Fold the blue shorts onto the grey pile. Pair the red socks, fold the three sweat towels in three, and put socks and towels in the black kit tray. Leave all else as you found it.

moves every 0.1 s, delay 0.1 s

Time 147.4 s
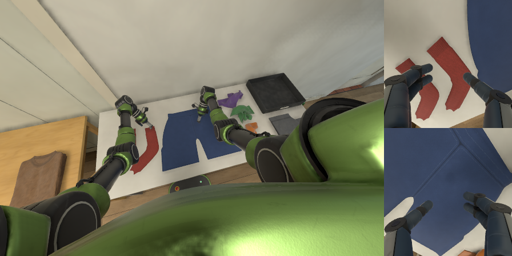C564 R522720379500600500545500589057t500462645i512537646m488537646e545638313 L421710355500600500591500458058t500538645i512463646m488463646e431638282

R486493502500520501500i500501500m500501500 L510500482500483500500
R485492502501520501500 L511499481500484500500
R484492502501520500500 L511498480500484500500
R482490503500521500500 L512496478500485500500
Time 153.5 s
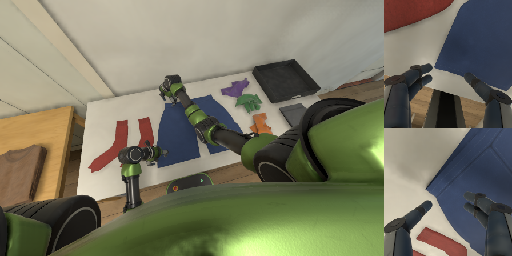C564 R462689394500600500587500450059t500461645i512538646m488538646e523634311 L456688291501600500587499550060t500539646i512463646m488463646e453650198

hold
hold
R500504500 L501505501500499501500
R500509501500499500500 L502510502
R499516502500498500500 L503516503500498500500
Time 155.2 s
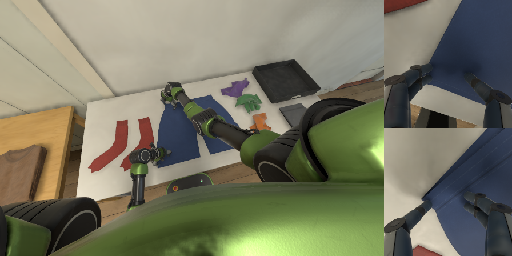C564 R460705397500600499591500457059t500461645i512538646m488538646e520627318 L458706295499600500582501557060t500539646i512463646m488463646e451650198

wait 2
R501500499 L500500500
R501502499 L500502500
R501503499 L500503499
R500503499 L501503499
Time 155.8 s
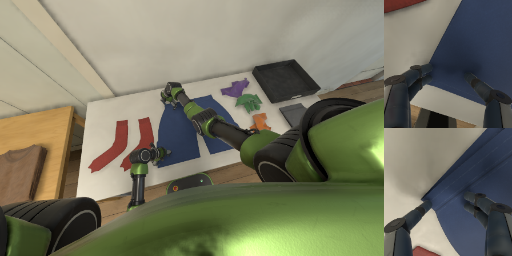C564 R461706397500600499591500457059t500461645i512538646m488538646e520627318 L458706295499600500582501557060t500539646i512463646m488463646e451650199

R500503499 L501503499
R500503499 L501503499
R501504499 L500503499
R501504499 L500503499
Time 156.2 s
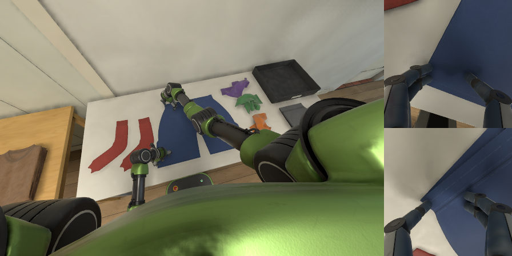C564 R460707397500600500591500457059t500461645i512538646m488538646e519626319 L458707295499600500582501557059t500539646i512463646m488463646e451650198

Lm500499500
hold
R501503499500500500500
Rt500499501i500500501 Li500499500
Rm500500501
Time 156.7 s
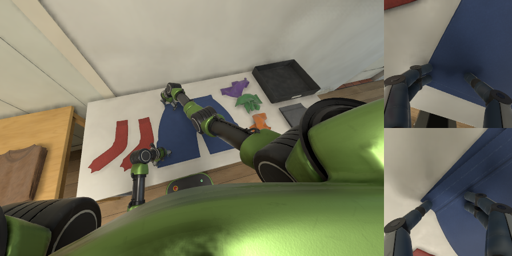C564 R460707398500600500590500457060t500461646i512538647m488538647e519625320 L458707295500600500582500558060t500539645i512462646m488462646e451650199

hold
Lm500499501
hold
Rt500498500
Rt500504500i500496500m500496500 Lt500496500i500504500m500504500
Rt500505500i500495500m500495500 Lt500495500i500505500m500505500
Rm500495500
Rt500505500i500495500m500495500 L501501499t500495500i500505500m500505500
R502503498t500505500i500495500m500495500 L500502499t500495500i500505500m500505500
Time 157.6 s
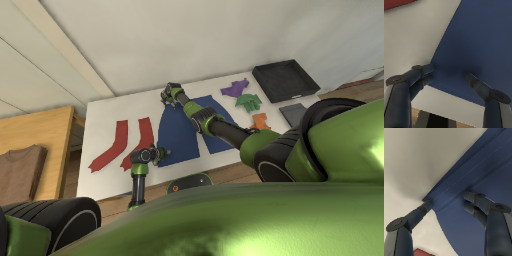C564 R460707398500600500590500457055t500464646i512537647m488537647e519625320 L458707295500600500582500558054t500537645i512466646m488465647e450650199

Rt500505500i500495500m500494500 Lt500495500i500505500m500505500
Rt500505500i500495500 Lt500495500i500505500m500505500
R501502498t500505500i500495500m500494500 Lt500495500i500505500m500505500
Rt500506500i500494500m500494500 Lt500495500i500505500m500505500
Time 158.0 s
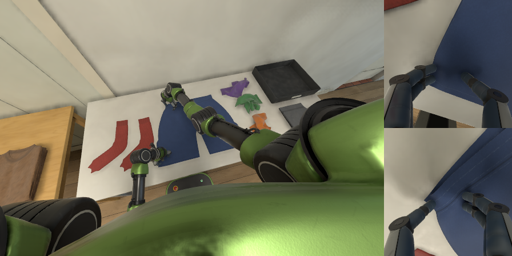C564 R460707398500600500590500457048t500469646i512534647m488534647e519625320 L458707295499600500582501558046t500533646i512471647m488470646e450650199

R501503498t500506500m500494500 Lt500495500i500505500
Rt500506500i500494500m500494500 Lt500494500i500505500m500504500
Rt500506500i500494500m500494500 Li500505500m500504500
Rt500506500i500494500m500494500 L501503498t500494499i500505500m500504500
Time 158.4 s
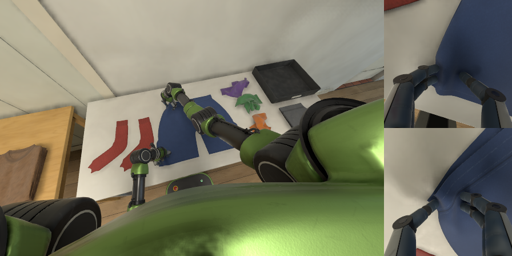C564 R460707397500600500590500457038t500475646i512530647m488530647e519625319 L458707295499600500582500558037t500529646i512476646m488474646e450650199

Rt500506499i500494499m500493499 Lt500494499i500505500m500504500
R501502499t500506499i500494499m500493499 L500502498i500505500m500504500
Rt500505500i500494499m500493499 Lt500495500i500505500m500504501
R501502499i500495500 Lt500495500i500505500m500503501
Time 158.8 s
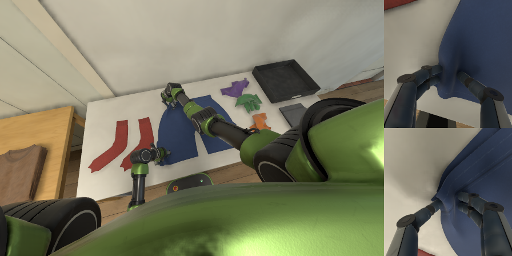C564 R460707397500600500590500457027t500482645i512526647m488525647e519625320 L458708295500600500582500558028t500526645i512482646m488479646e450650199

Rt500504501i500495500m500494500 Lt500495500i500505500m500504501
R501503498t500505500i500495500m500495500 L501503498t500494500i500505500m500505500
Rt500505500i500495500m500495500 Lt500494500i500505500m500505500
Rt500505500i500495500m500494500 L500502498t500499499i500505500m500505500
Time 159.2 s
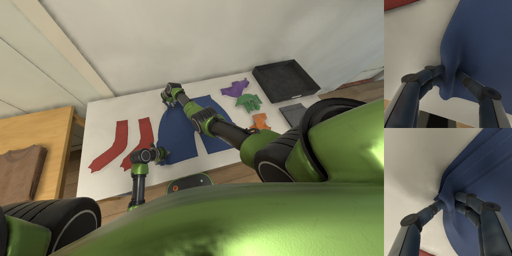C564 R460707397500600500590500457017t500487646i512521647m488520647e519625319 L458707295500600500582500558021t500523646i512487647m488484646e450650199

Rt500505500i500495500m500494500 Li500505500m500504500
Rt500505500i500494500m500494500 L500503498i500506500m500505500
Rt500505500i500494500m500493499 Li500505500m500504500
R501503499t500505500i500494499m500493499 Lt500499500i500505500m500504500
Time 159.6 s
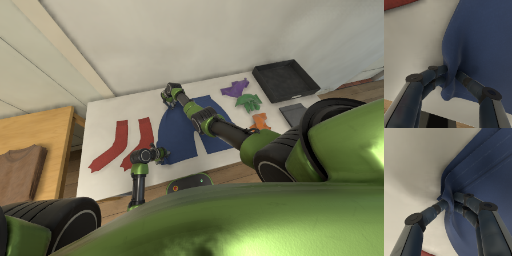C564 R460707397500600500590500457007t500493645i512518647m488516647e519625320 L458707295500600500582500558015t500523645i512492647m488489646e450650199

Rt500505500i500493499m500493499 Lt500500501i500505500m500504500
R501502499t500502499i500497499m500497499 Li500505500m500504501
Rt500510495i500491497m500490496 Lm500504501
Rt500519490i500484494m500483493 Lm500504501
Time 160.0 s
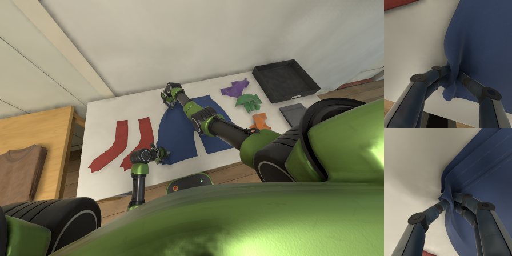C564 R460707398500600500591500457004t500495646i512516648m488515648e519625320 L458707296500600500582500558010t500523646i512498647m488494646e450650199

R501503498t500524485i500479491m500478490 Lt500498499i500501500m500502500
Rt500523486 Lt500489496i500507496m500505497
L500502498t500480493i500514493m500511494
Lt500475489i500517490m500515491
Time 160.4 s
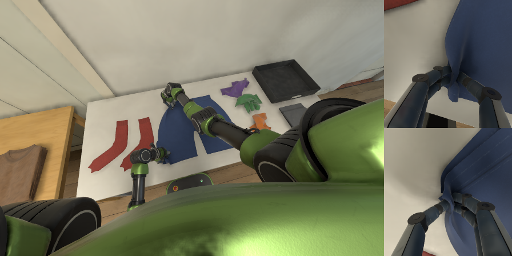C564 R460707397500600500590500457001t500496645i512515647m488514647e519625319 L458707295500600500582500558005t500522645i512500646m488499646e450650199

L500502498m500513493
Lt500478490
hold
L500503498
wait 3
R501503499
hold
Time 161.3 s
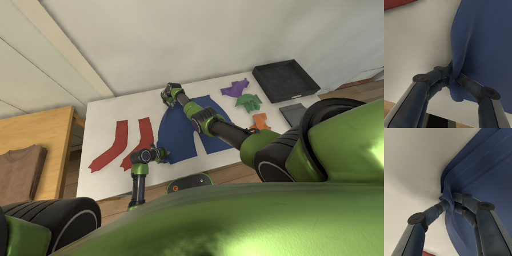C564 R460707397500600500590500457001t500496645i512515647m488514647e519625319 L458708295500600500582500558000t500519644i512501645m488501644e450650199

hold
hold
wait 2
R501502498
L500502498
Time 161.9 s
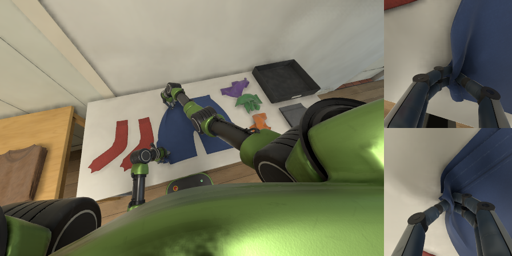C564 R460707397500600500590500457001t500496645i512515647m488514647e519625320 L458708296500600500582500558000t500519644i512501645m488501644e450650199

hold
L500503498
R501503499
hold
hold
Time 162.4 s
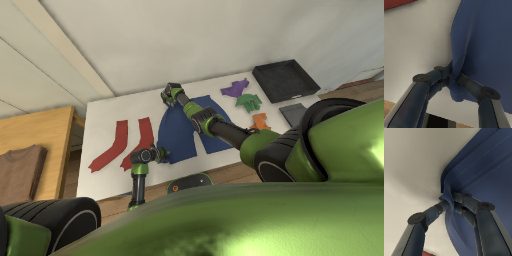C564 R460707397500600500590500457001t500496645i512515647m488514647e519625319 L458708295500600500582500558000t500519644i512501645m488501644e450650199

L500502498
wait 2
R502499499 L501496498
R503495499 L503489499
R505490499 L506479499
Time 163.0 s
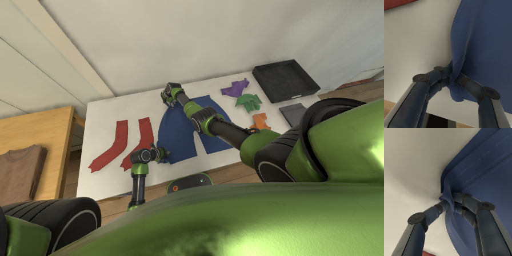C564 R460707397500600500590500457001t500496645i512515647m488514647e519625320 L458707295500600500582500558000t500519644i512501645m488501644e450650199

R506485500 L508471500t500479491
R507482500 L510467501
R508482501 L512466502
R508482501 L513466503
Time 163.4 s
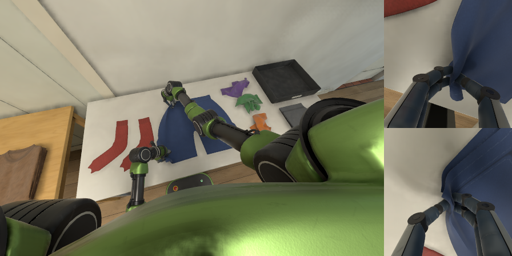C564 R462703397500600500591500458001t500496645i512515647m488514647e521628317 L461699295499600500582501558000t500518644i512501645m488501644e449650199

R508482502 L514467503
R509483502 L515468504
R510483502 L517469504
R510483502 L518470504500501500500
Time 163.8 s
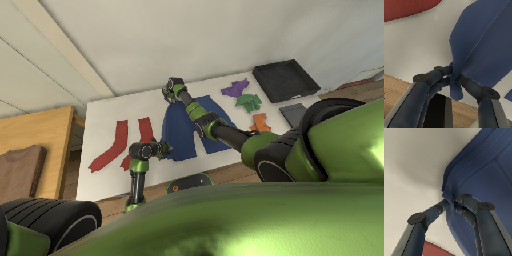C564 R465697398500600500590500457001t500496645i512515647m488514647e523630316 L465687297499600500582501557000t500518644i512501645m488501644e447651203

R511484502 L520470504500502500500
R512484502 L521471504500503500500
R513485502 L522472505500503500500
R513485502 L524474506500504499500
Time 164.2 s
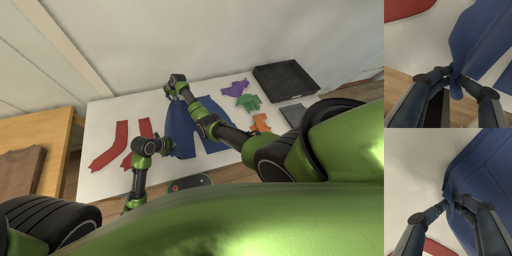C564 R468692399500600500591500457001t500496645i512515647m488514647e525632315 L472677299499600500583501556000t500518644i512502645m488501644e445653210

R513486503 L524475506499504499500
R513487503 L523477506499504499500
R512488502 L521480505500503500500
R510491501 L517485504500503500500
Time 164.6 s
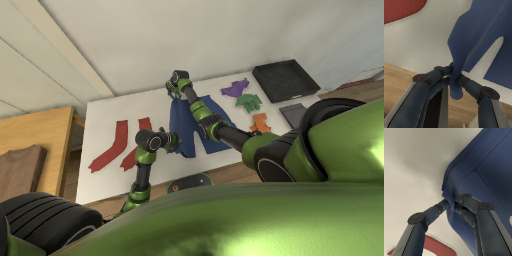C564 R473687400500600500590500457001t500496645i512515647m488514647e527633315 L480668301500600500585501552000t500518644i512502645m488501644e445655220

R507493501 L513489503
R504496500 L507493501
hold
L501499499
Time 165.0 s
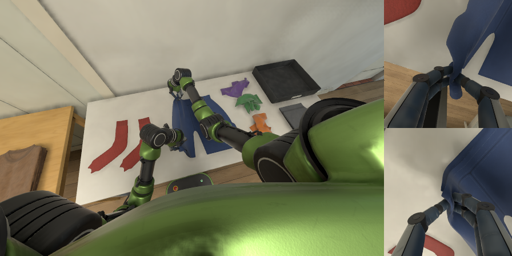C564 R475684401500600500591500457001t500496645i512515647m488514647e528633315 L485664302499600500587501550000t500518644i512502645m488501644e446655226

hold
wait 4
R499499500
hold
hold
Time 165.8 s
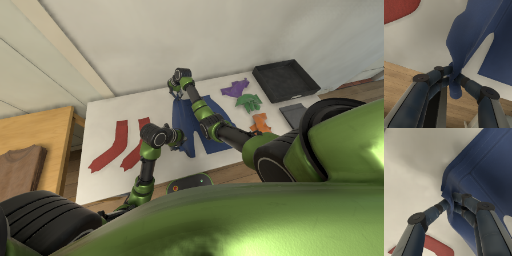C564 R475684401500600500590500457001t500496645i512515647m488514647e528633315 L485663302500600499587501550000t500518644i512502645m488501644e447655226

hold
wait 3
B500498501
B499491504
R501499499 B498482509
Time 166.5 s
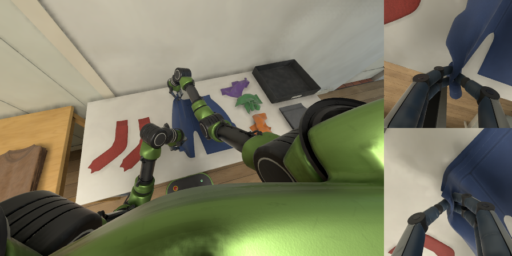C564 R475684401500600500591500457001t500496645i512515647m488514647e528633315 L485664303500600499587500550000t500518644i512502645m488501644e447655226

B497471515
B496462520
B495453524
B494447527
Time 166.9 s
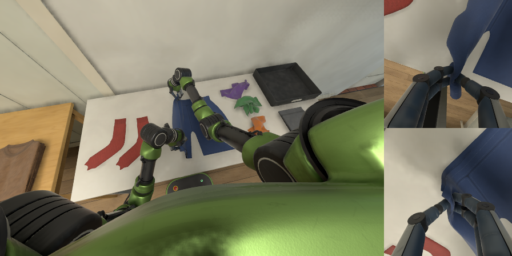C564 R476684401500600500590500457001t500496645i512515647m488514647e530633316 L486664303500600499587500550000t500517644i512502645m488501644e448655226

B494441531
B494437533
B494434534
B494433535
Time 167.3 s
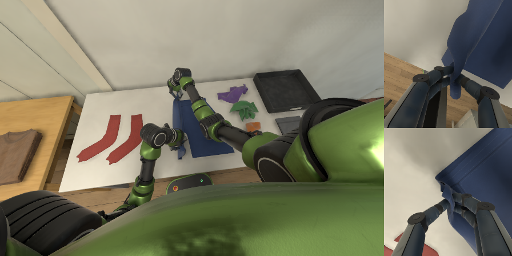C564 R475684401500600500590500457001t500496645i512515647m488514647e529633316 L485663303500600500587500550000t500517644i512502645m488501644e447655226

B494434535
B494436533
R500499499 B494440531
B495446529
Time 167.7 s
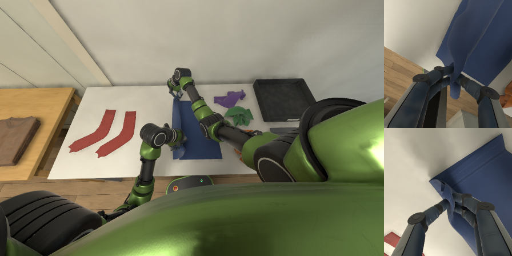C564 R475684401500600500590500457001t500496645i512515647m488514647e528633315 L485664303500600499587501550000t500517644i512502645m488501644e446655226

B495453525
B496460520
B496469516
B498479511
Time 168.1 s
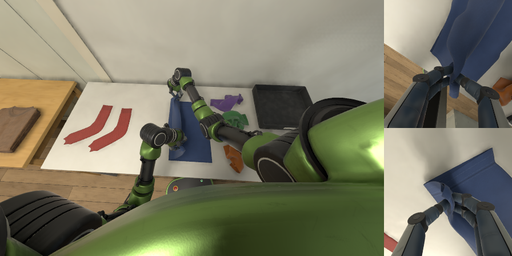C564 R475684401500600500590500457001t500496645i512514647m488514647e527633315 L484664303499600499587501550000t500517644i512502645m488501644e446655226

B499490506
hold
hold
hold
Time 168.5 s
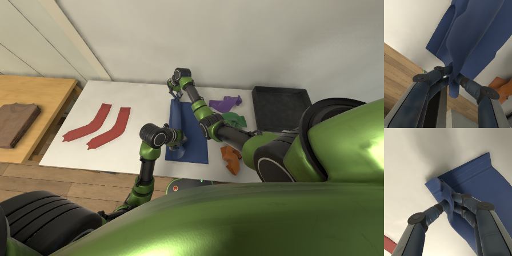C564 R474684401500600499591500457001t500496645i512514647m488514647e527633315 L484664302499600499587501550000t500517644i512502645m488501644e445655225

hold
hold
hold
hold
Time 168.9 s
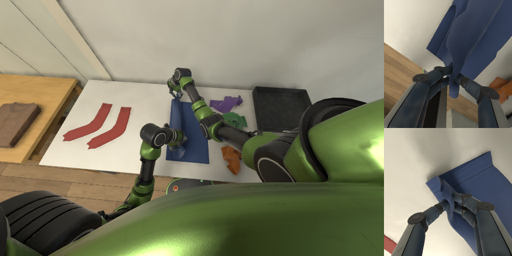C564 R475684401500600500590500457001t500496645i512514647m488514647e528633315 L485664302500600499587501550000t500517644i512502645m488501644e447655226

hold
hold
hold
hold
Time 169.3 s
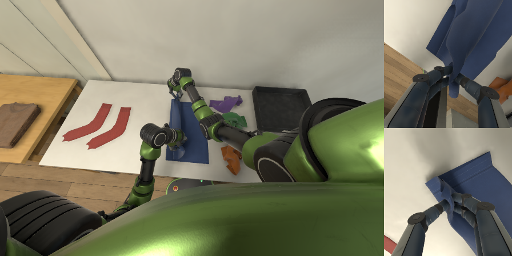C564 R475684401500600500590500457001t500496645i512514647m488514647e528633315 L485664302500600499587501550000t500517644i512502645m488501644e447655226

R502501499 L504504499
R504503499 L507510498
R507506499 L510516498
R509508498 L513521498
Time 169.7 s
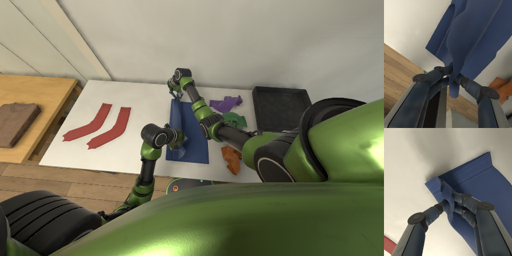C564 R476685401500600500590500457001t500496645i512514647m488514647e528633315 L486665303500600499587501550000t500517644i512502645m488501644e446655225

R510509498 L515523498
R510510498 L516524498
R509510498 L515524498
R509510498 L515525499
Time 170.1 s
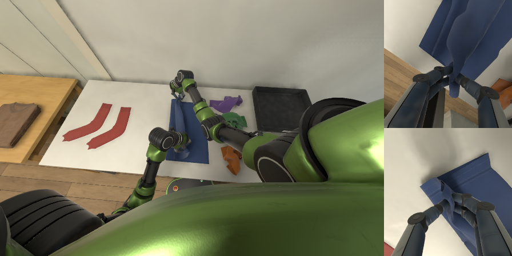C564 R479688401500600500590500457001t500496645i512514647m488514647e530634314 L491673302499600499587501550000t500517644i512502645m488501644e445655223

R509510498 L515525499
R509510498 L515524499
R509511498 L515524498500501500500
R509511498 L515525498500502500500
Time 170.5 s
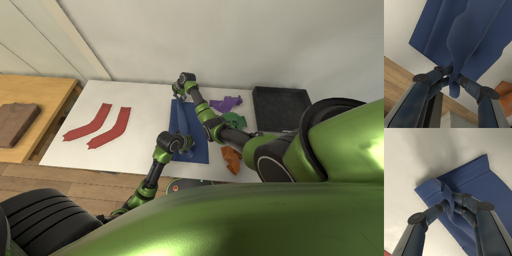C564 R482692400500600500591500457001t500496645i512514647m488514647e532635313 L496682302499600499587501550000t500517644i512502645m488501644e443655222

R509511497 L515525499500503499500
R508510496 L515524499501504499500
R507509496 L513522499501504499500
R506508497 L512520499
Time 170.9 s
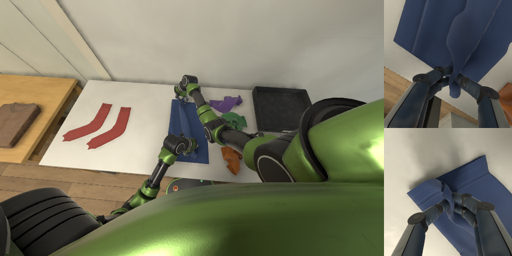C564 R485696400500600500590500457001t500496645i512514647m488514647e533637312 L501691302499600499588501547000t500517644i512502645m488501644e443655222

R505507497 L509516499500503500500
R504505497 L507511499
L504506499
hold
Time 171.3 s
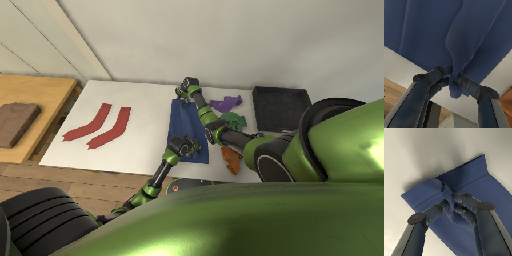C564 R487699399500600500591500457001t500496645i512514647m488514647e534638311 L505697302499600499590501544000t500517644i512502645m488501644e443655223

hold
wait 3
R499499499 L499500499
hold
hold
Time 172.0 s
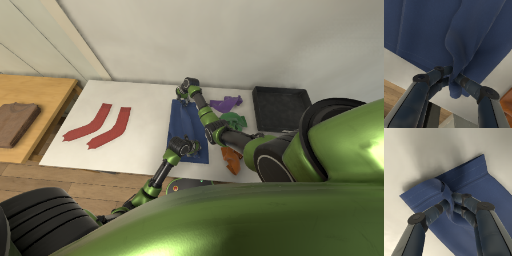C564 R487699399500600500590500457001t500496645i512514647m488514647e534638311 L505698302500600499590501543000t500517644i512502645m488501644e443655223

hold
Rt500522487i500481492m500479491 L500500498t500481492i500515492m500512494
R501500499t500509493i500492496m500490495 L500501498t500491496i500502498m500499499
Rt500481501i500512500m500512500 L501501498t500511501i500478502m500480503
R501501498t500463500i500523500m500522500 L501502498t500525502i500464502m500459503
Rt500463501i500527501m500531500 L502502498t500529502i500459501m500462502
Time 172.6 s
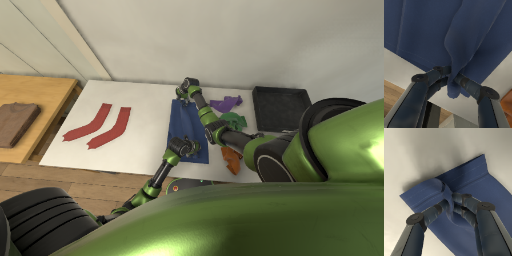C564 R487700399500600500591500457005t500493644i512515646m488514646e534638311 L505698302500600499590501543003t500517643i512497646m488496645e443655223

R501500498t500475499i500520500m500522499 L501503497t500519500i500473499
R502500499t500490499m500511499 L501502497t500507500i500486499m500488499
Rt500497500 L501502498m500495499
R502501499 L502502498
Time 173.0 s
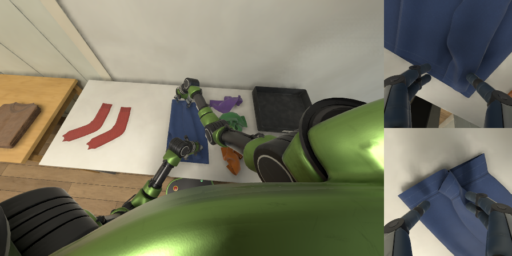C564 R487700398500600500591500457068t500456645i512541647m488542646e535638311 L505699301499600499590501543068t500544645i512459647m488459647e443655222

L502502498
R501501498 L502502498
R501500498 L501502498
R501500498 L501502497
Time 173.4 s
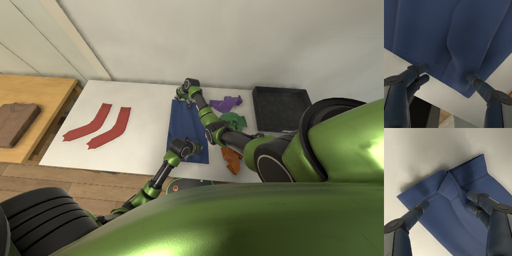C564 R487700398500600500590500457070t500456646i512543647m488543646e535638311 L506700301499600499590501543070t500544646i512458647m488457647e442655222

R501500499 L501502497
R501500499
L501501498
hold
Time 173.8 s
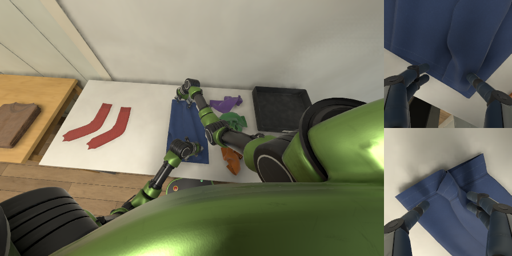C564 R488701398500600500591500457070t500456646i512543647m488543646e535638310 L506701300499600499590501543070t500544646i512458647m488457647e442655222

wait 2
R500498499 L500498499
R500492499e500492501 L500493499e501493501
R500484499e500484501 L500485500e501484501
R500475499e500476501 L500476500e501477501
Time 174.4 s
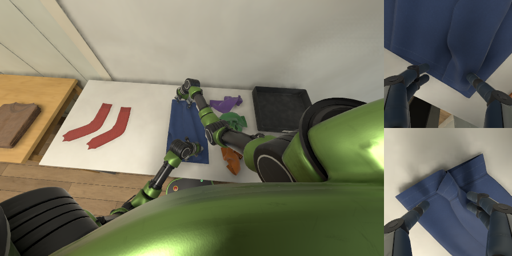C564 R488701398500600500591500457070t500456646i512543647m488543646e535638310 L506701300499600499590501543070t500544646i512458647m488457647e442655222

R500469498e500474501 L500469499e501475501
R500468498e500474501 L500468499e501474501
R500470499e500474501 L500470499e501474501
R500474499e500473502 L500473499e501474501
